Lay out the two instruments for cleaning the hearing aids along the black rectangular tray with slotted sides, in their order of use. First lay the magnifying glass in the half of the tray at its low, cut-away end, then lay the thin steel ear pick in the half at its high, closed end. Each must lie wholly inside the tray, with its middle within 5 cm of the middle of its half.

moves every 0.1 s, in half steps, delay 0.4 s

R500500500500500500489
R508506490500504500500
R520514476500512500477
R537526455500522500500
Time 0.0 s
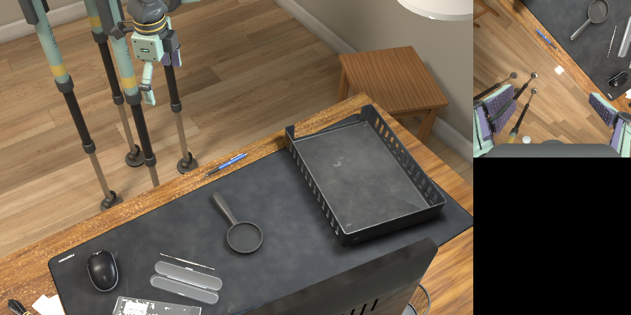C549 R455670456500600500474500404120e517635516

R550536438500530500474
R559546431500534500500
R562552428500536500480
R562558426498538498500e500540480
R560562428498538498482e496536478
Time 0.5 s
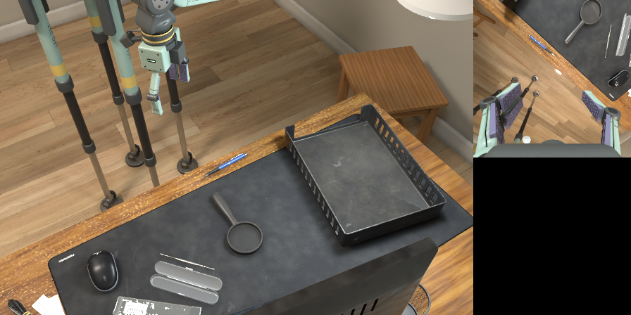C549 R462675447500600500460500408094e518640513

R557566433498538498500e496540478
R553574434498538500481e493544475
R548582441498538500500e494546477
R543590447498538498489e494548481
R535592459498536498500e498546486
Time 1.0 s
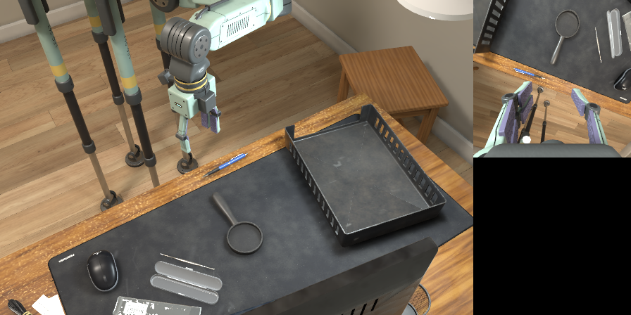C549 R477690429500600501432500427063e517652506

R523588471498534498500
R513574483498524498500
R507562493498514498500
R503536495
R500514498500500500500
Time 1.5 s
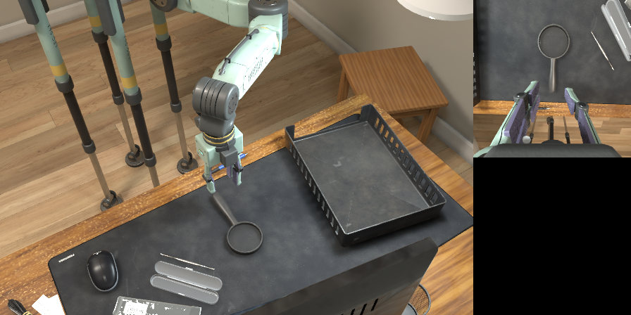C549 R487712416500600501412500453046e516664501

R500502500
hold
hold
R500508498
R498522498
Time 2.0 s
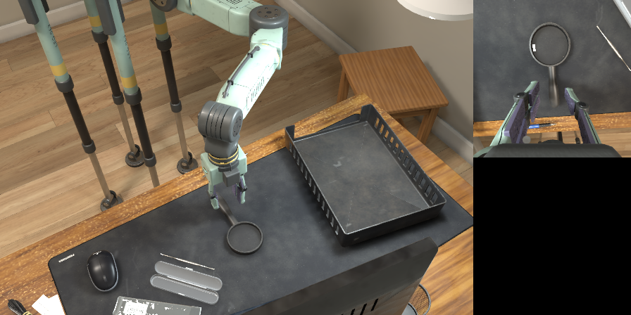C549 R488721415500600500409500458046e516669501

R496536499
R498540498e500518498
R498538498500502500500e500512500
R500532500
R500524502
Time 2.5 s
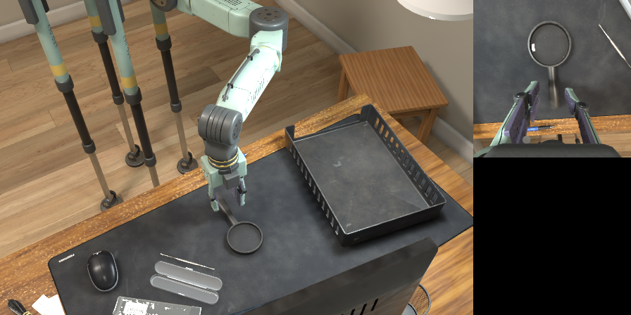C549 R488725415500600500409500458046e516671501

R502516500
hold
R500504500
R500500500500500500460
R500500500500500500460
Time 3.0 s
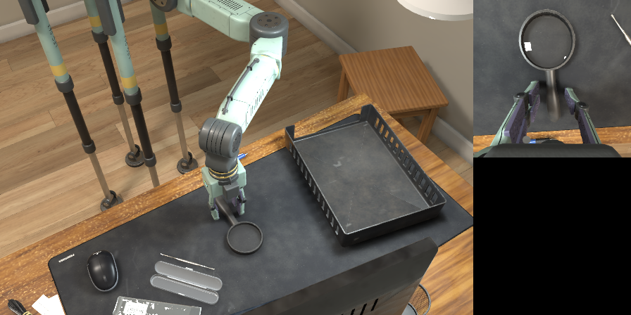C549 R488733415500600500409500459046e516674501

R500500500500500500460
R498500500500500500460
R500500500500500500465
R500500500
hold
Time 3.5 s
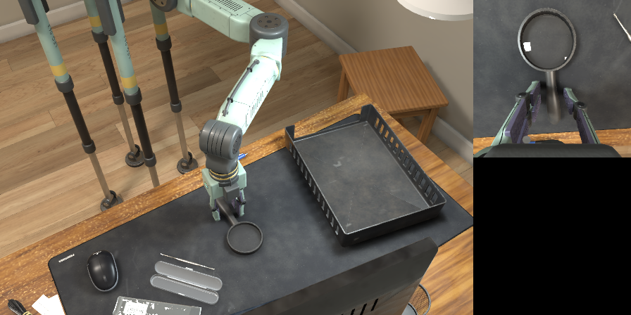C549 R488733415500600500409500459035e516674501

hold
hold
hold
R500484500
R500466500500498500500
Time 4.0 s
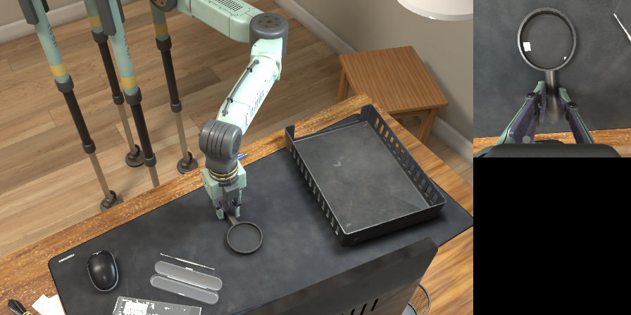C549 R488733415500600500409500459021e516674501

R500442500500496500500
R502426502500490500500e498462500
R509418503500480500500e498454502
R516420509500470500500e504456509
R532430521500464500500e514464520
R548444530500462500500e524472532
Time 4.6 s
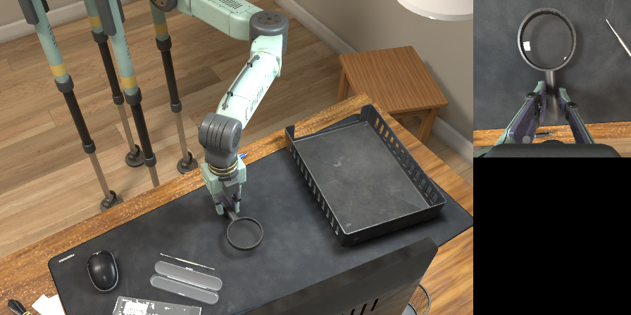C549 R488725415500600500410500457021e516669501

R560464538500464500500e534484545
R569480543500464500500e537488546
R571492544500464500500
R573498544500464500500
R573500544500464500500
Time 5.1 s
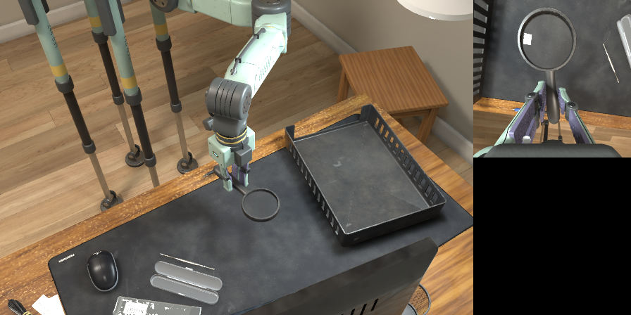C549 R496707420500600500426500432021e520661507

R573500546502464500500
R571500546502464500500e525494550
R571500544500464500500
R571498544500464498500
R573498546500464498500
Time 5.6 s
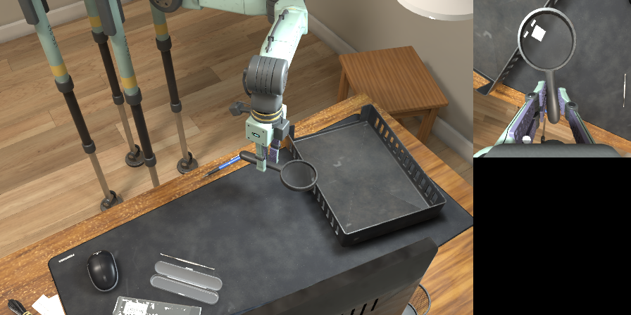C549 R515706431500600500452500412021e530661521

R573500546500464498500
R573500546500462500500
R571504544502462500500e513498538
R569510543502464500500e511498539
R566524539500464498500e511504539
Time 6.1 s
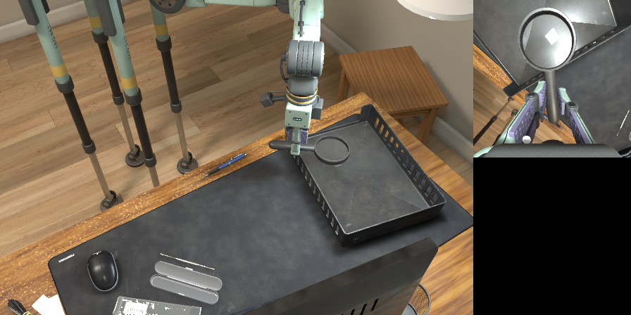C549 R533705443500600500483500401021e536661534

R555536533500468498500
R534540522500480500500
R519538513
R507524503
R500508500
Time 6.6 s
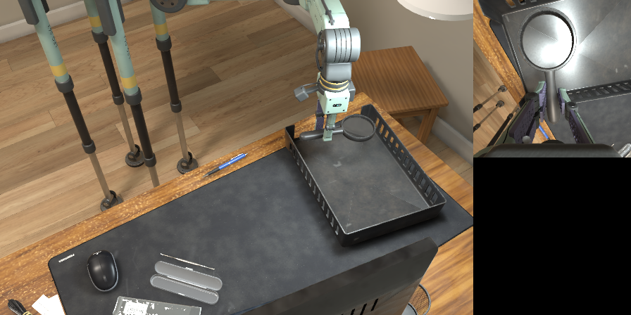C549 R551709454500600500517500401021e539662543

hold
hold
R504518499
R506538497
R506554497
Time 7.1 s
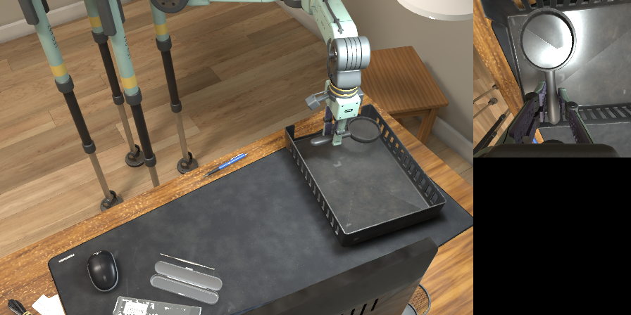C549 R555716456500600500522500403021e539666545

R502554498
R500550500e505520505
R500542502
R502528500500498498500
R500518500
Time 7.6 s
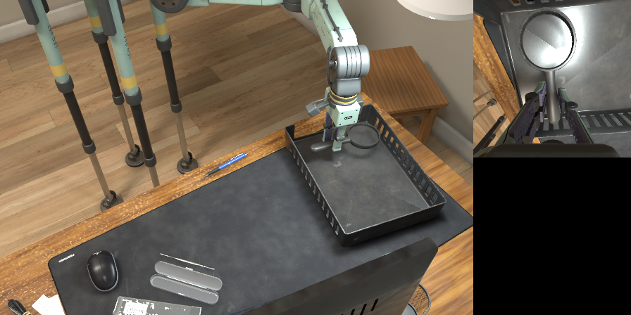C549 R556724456499600500522500403021e540671544

R500508500
hold
hold
R500502500500500500519
hold
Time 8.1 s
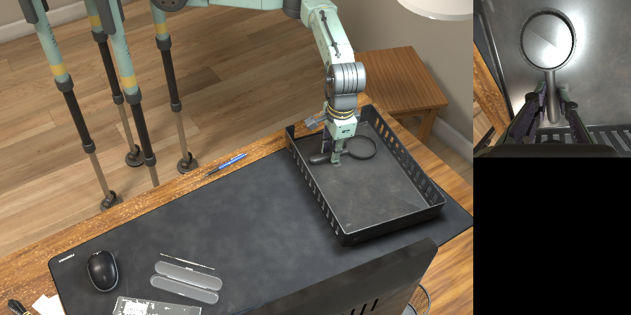C549 R556732456500600500523500403021e540674545

hold
hold
hold
hold
hold
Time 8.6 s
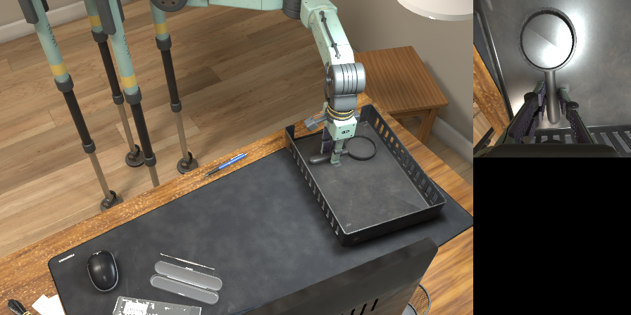C549 R556733456500600500523500403030e540674545

hold
R500478500
R500454500
R500426498500504500500e497458496
R495410497500508500500
R479406485500510500500
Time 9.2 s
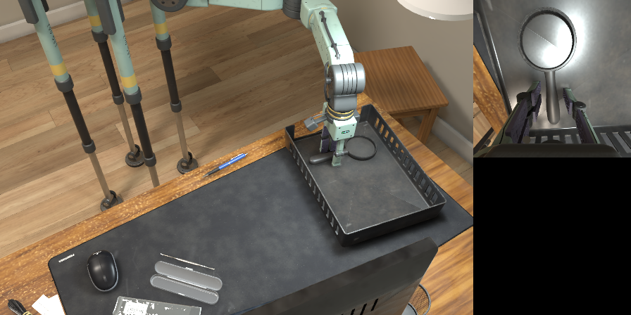C549 R556731456500600500523500403040e540674545

R459412473502512500500
R433440457502512500500e484466456
R417468448500512502497e483478450
R410490441500512502500e480490447
R410498439500512500495e478494445
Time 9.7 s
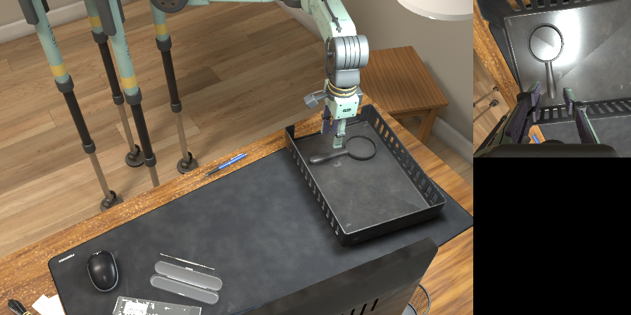C549 R552710453500600500517500401040e538663542

R405500438500514500500
R410500441500512500496
R410500441498512500500
R408500439498512500496
R408500441500512500500e458494436
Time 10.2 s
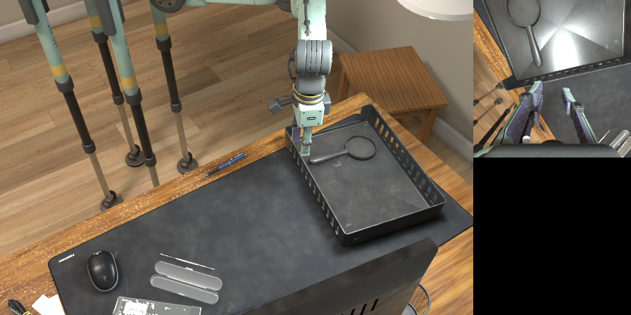C549 R529705438500600500505500400035e533659527

R408500439500514500496e451492432
R408500439500514500500e448496434
R408502441498512500496e446502435
R408502441498512500500e440500436
R408500439498512500496e431500433
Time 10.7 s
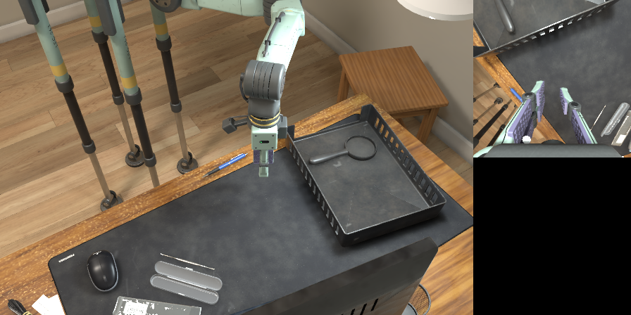C549 R505705423500600501494501400025e522659510

R407498437500512500500e422498437
R410500441500512500496e418502442
R408502441498512500500e412502443
R410508441498512500500e405504448
R414522442498512500500e400510451
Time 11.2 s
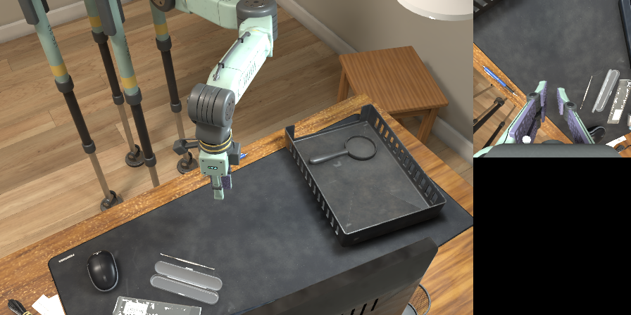C549 R481705407500600501483501401017e505659492

R417540446498512500500e399518457
R438558460498512498500
R461566473498510498500
R481562485
R493548493
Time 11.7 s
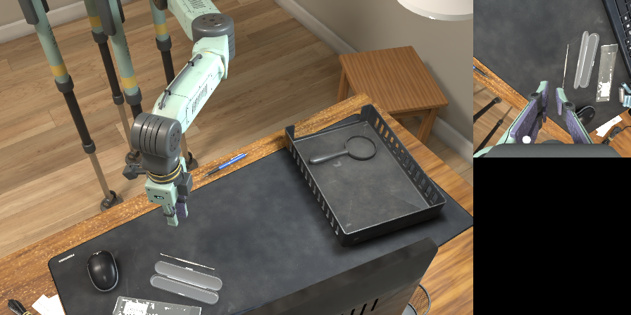C549 R457710392499600501472501404014e478661479

R500526498
hold
hold
hold
hold
